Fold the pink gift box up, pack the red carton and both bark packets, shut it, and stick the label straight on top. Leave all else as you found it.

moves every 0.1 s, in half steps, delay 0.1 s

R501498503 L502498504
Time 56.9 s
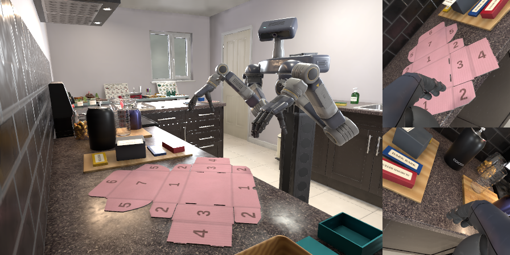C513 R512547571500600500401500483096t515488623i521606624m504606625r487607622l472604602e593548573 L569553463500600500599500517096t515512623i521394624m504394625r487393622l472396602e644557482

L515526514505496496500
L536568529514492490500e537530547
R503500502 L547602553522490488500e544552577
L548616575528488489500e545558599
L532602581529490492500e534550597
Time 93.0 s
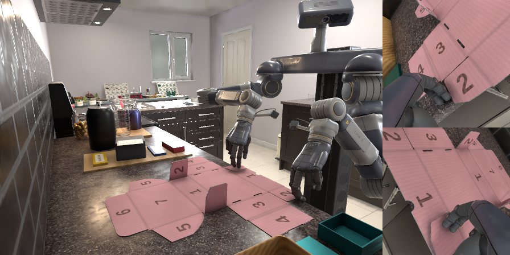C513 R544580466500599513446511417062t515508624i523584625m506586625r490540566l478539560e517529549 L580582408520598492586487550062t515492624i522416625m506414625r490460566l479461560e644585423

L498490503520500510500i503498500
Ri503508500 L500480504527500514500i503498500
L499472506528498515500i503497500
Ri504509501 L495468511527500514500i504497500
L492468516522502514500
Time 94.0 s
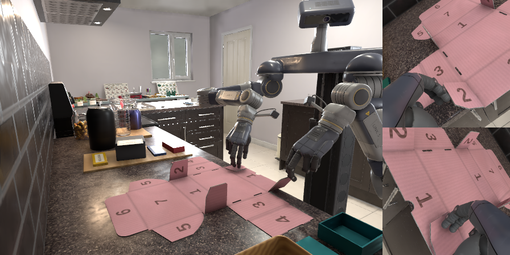C513 R544580466500599513445511417062t515508624i523584626m506586625r490540566l478539560e517529549 L575568413504597523594488532061t515492624i522418625m506414625r490460566l479461560e643578410

L476508539514536500500i507493501e504484479
L476522539501534494500e504486479
L476534539486530492500i502495500e498480477
L477528537477524495500e495474471
L479522537472518496500i499500500e489470469
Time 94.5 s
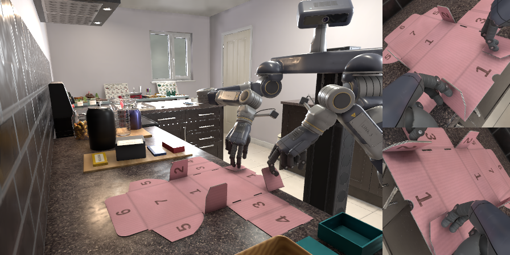C513 R544580466500599513446511417062t515508624i525584625m506586625r490540566l478539560e517529549 L569572423512598517599487505064t515492624i529411626m506414625r490460566l479461560e643572403

Ri503511500 L482526536471512498500i498501500e482480479
L485530535472506499500i498502500
Ri503511500 L490530527481502500500i497502500
L494528517488502500500i497502500
Ri502511500 L499522509i497501500
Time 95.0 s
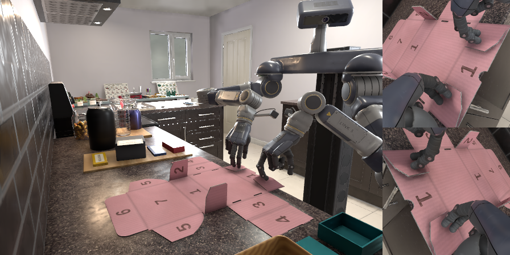C513 R544580466500599513446511417062t515508624i524585625m506586625r490540566l478539560e517529549 L565579430514599495599486503063t515492624i526413626m506414625r490460566l479461560e639570401

L503516502497500501500i498501500
Li499500500
L504514498
hold
hold
R508482491503500499500t500504500i502504500m501497500e497482482 L493480493501502494500t500496500i501504501m500503500
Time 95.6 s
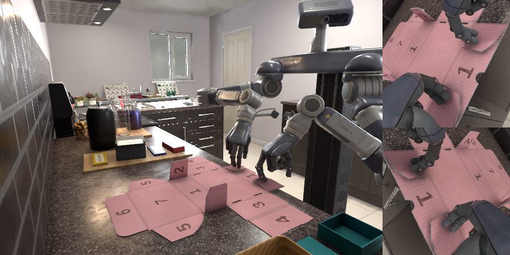C513 R544580466500599513446511417062t515508624i524586626m506586625r490540566l478539560e517529549 L565580431511599493599489503062t515492624i523415625m506414625r490460566l479461560e640572402

R514454485499502502500t500505500i501491500m501489500e495468474 L474450489501504494500t500488500i501513500m500512500
R517454480488506509500t500505500i499489500m500490500 L447450479502512497500t500488500i501512500
R522476483479510515500t500505500i498489500m500495500 L429472474504518498500t500489500i500510500m500512500
R526494485473510516500i499494500m500498500 L419490471506522499500t500497500m500505500
R523502486472510518500t500504500 L414500468504526500500t500498500m500504500e458466488
